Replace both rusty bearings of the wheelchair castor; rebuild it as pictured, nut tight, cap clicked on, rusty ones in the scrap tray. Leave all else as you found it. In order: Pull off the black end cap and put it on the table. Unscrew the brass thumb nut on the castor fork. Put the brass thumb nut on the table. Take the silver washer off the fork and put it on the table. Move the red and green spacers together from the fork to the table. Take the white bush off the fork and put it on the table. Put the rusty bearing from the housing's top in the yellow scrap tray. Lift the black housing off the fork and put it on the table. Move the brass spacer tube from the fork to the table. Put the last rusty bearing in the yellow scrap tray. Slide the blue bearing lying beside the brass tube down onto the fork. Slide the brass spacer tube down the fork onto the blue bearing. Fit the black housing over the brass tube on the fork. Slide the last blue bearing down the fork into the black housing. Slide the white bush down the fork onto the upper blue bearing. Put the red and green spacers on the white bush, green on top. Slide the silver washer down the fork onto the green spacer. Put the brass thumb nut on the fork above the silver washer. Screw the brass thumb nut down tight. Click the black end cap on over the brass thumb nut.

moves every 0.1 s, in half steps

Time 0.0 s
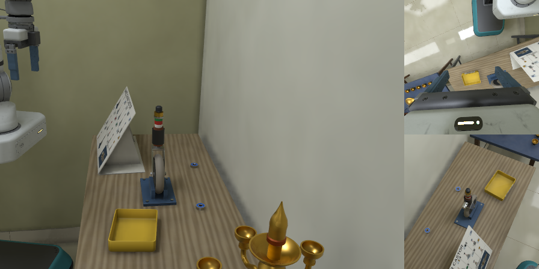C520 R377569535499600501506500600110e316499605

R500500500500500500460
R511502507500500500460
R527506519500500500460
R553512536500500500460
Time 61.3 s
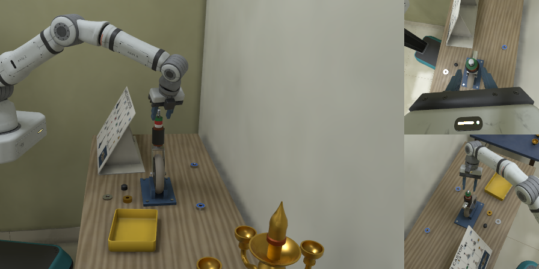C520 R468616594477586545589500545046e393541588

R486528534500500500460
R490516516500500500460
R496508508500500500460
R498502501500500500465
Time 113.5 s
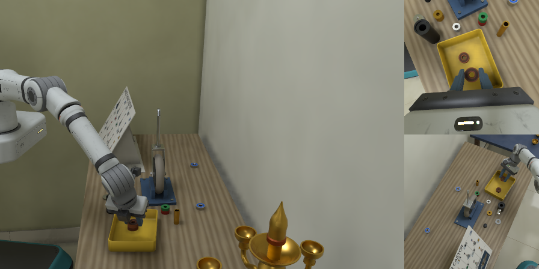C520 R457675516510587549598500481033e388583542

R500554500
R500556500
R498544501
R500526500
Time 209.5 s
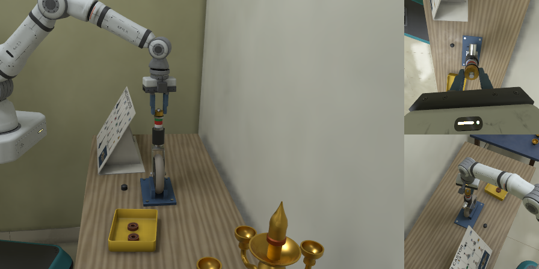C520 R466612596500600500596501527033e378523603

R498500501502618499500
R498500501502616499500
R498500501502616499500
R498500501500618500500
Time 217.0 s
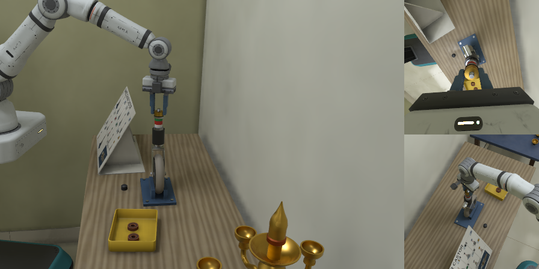C520 R466613597499600500597500476033e379523603

R498500501502618499500
R498500501500616500500
R498500501500612500500
R498500501500592500500
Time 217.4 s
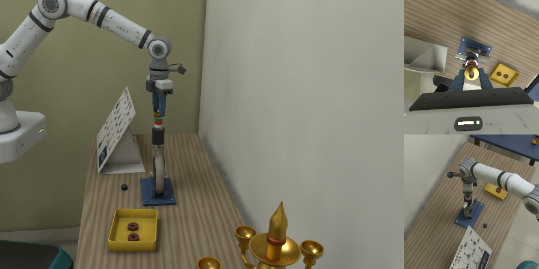C520 R466613597500600500550500413033e378523603

R498500501500566500510
R498500501500538500500
R500500500500518500500
hold
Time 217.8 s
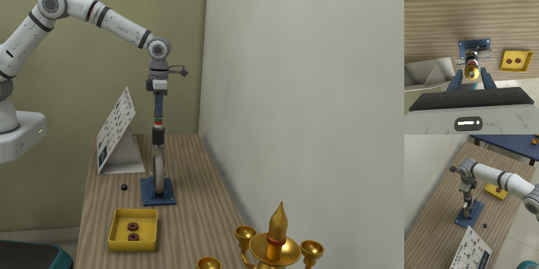C520 R466613597500600500519500402043e378523603

R500500500
hold
hold
hold
hold
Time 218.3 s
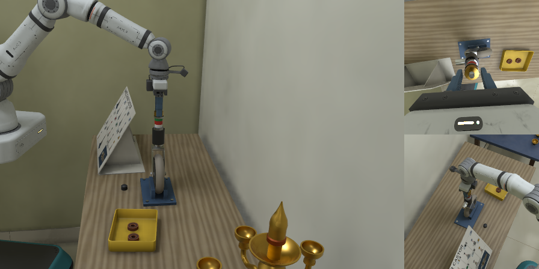C520 R466613597500600500519500402043e379523603

R500500500500478500500
R500500500500450500500
R500500500500420500500
R500498500500398500500
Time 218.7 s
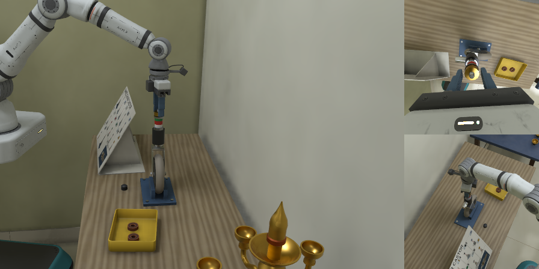C520 R466613597500600500540500409043e379523603

R500498500500386500500
R500500500500384500500
R500500500500384500500
R500500500498382501500
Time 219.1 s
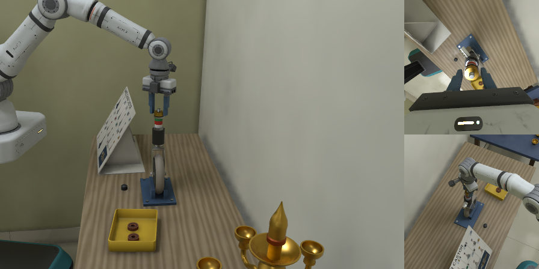C520 R466613597500600500597500474043e379523603

R498500501497382499500
R498500501500382500500
R499498498500384500500
R501498497500384500500
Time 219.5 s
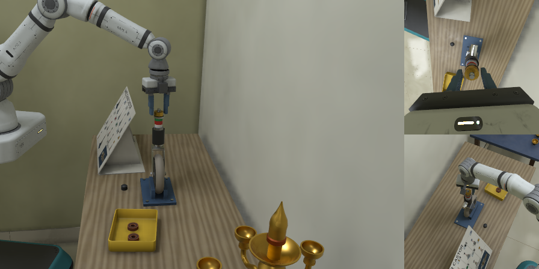C520 R466613597500600500590500545043e378523603

R500500500498384501500
R498500501498382501500
R500500500500382500500
R500500500500384500500
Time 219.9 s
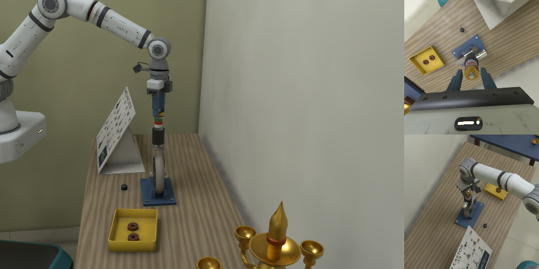C520 R466613597500600500518500598043e378523603

R500500500500384500500
R498500501497382499500
R500498500497382499500
R500498500498384501500
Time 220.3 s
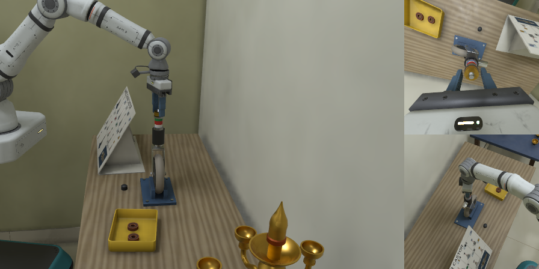C520 R466613597500600500440500580043e378522603

R500500500500384500500
R500500500500382500500
R498498501500382500500
R500498500498384501500
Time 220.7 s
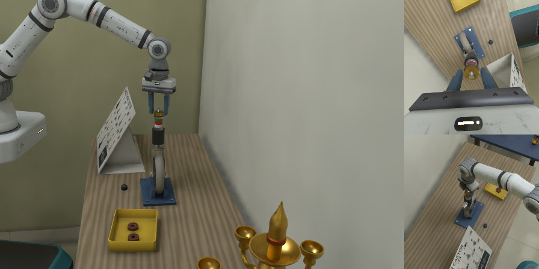C520 R466613597500600500401500511043e378523603

R500500500498384501500
R500500500499382498500
R498500501499382498500
R498500501500388500500
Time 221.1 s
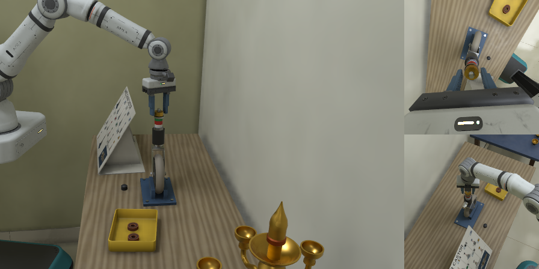C520 R466613597500600500424500434043e378522603

R500500500498410501500
R502500499500436500460
R500500500500462500460
R500498500500482500460
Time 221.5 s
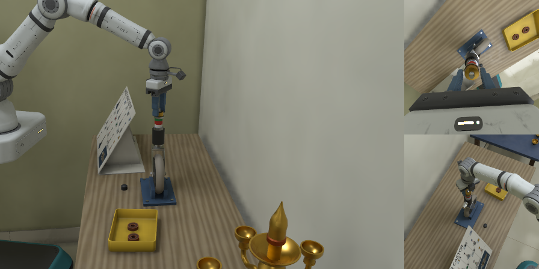C520 R466613597500600500465500406036e379523603

R498500501500494500464
hold
hold
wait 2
R500500500500524500500
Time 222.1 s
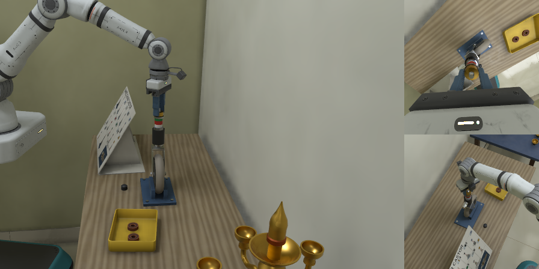C520 R466613597500600500467500405033e379523603

R500500500500550500500
R500500500500582500500
R500500500500602500500
R500500500502614499500
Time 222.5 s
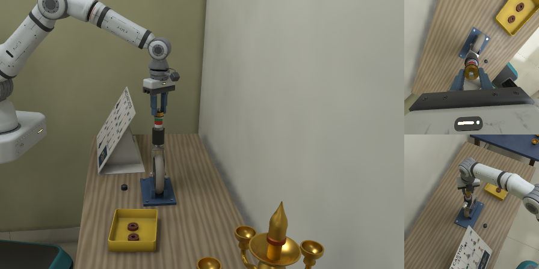C520 R466613597500600500432500427033e379523603

R500500500502618499500
R500500500502618499500
R500500500502618499500
R500500500502618499500
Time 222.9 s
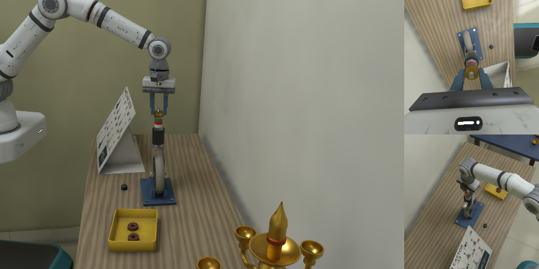C520 R466613597500600500400500510033e379523603

R500500500502618499500
R500500500502618499500
R498500501502618499500
R498500501500618500500
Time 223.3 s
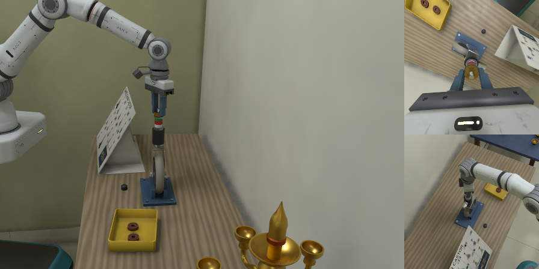C520 R466613597500600500440500580033e378523603

R498500501500618500500
R498500501502618499500
R498500501502618499500
R498500501502618499500
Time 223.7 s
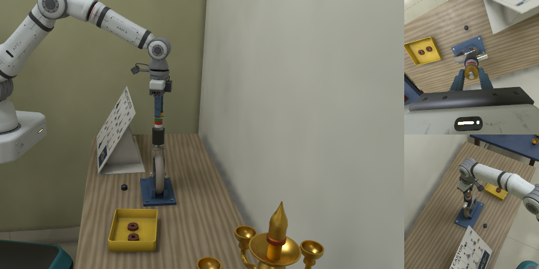C520 R466613597500600499518500598033e378522603

R498500501503618501500
R498500501502618499500
R498500501502618499500
R498500501502618499500
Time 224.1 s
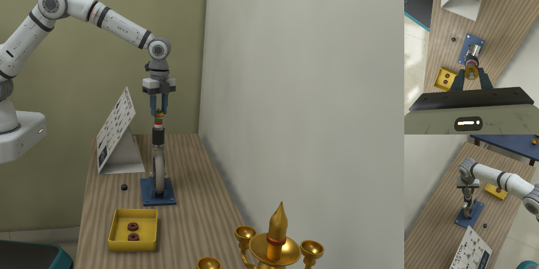C520 R466613597500600499585501553033e379523603

R498500501502618499500
R498500501502618499500
R498500501501618497500
R498500501501618497500
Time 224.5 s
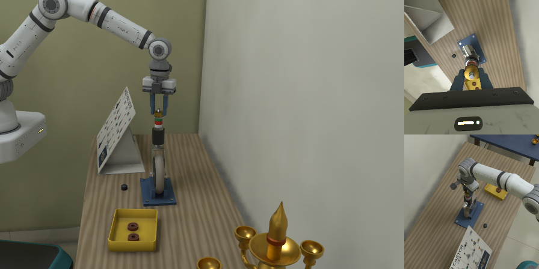C520 R466613597499600499599501483033e379523603

R498500501501614497500
R498500501502594499500
R498498501502572499500
R500498500500552500500
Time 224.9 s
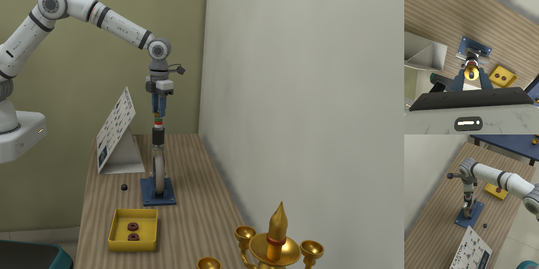C520 R466613596500600500559500419033e379523603

R500498500500536500500
R500498500500520500500
hold
hold
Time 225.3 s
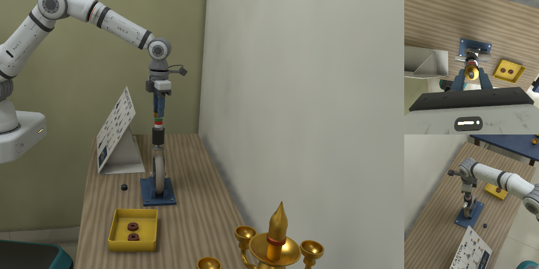C520 R466613597500600500545500411032e379523603

R500498500500514500500
R500498500500524500500
R500498500500520500500
hold
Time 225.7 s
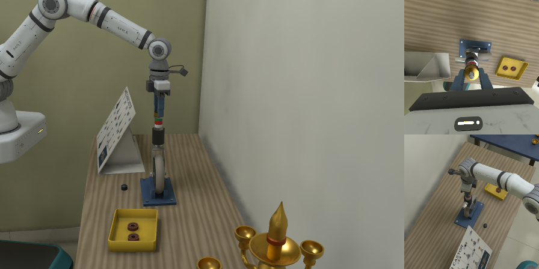C520 R466613597500600500537500407033e379523603

hold
R498498501500504500513
hold
hold
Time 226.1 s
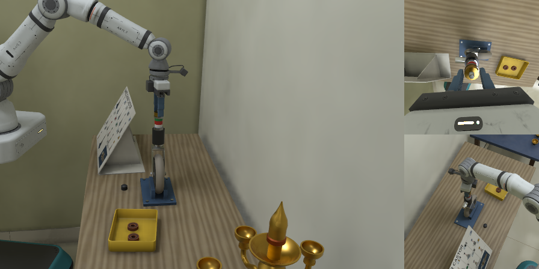C520 R466613597500600500536500407043e379523603

R500500500
R497498499
R486486494
R467474489500500500495
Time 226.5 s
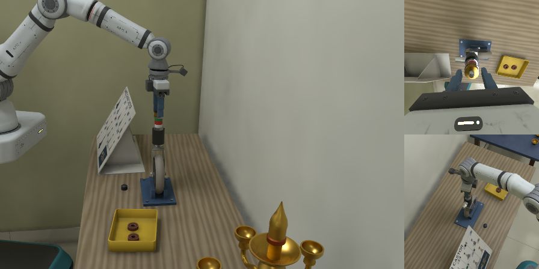C520 R465612596499600500535500406045e378522602

R447466479
R438466476500498500500
R456478480
R481492493
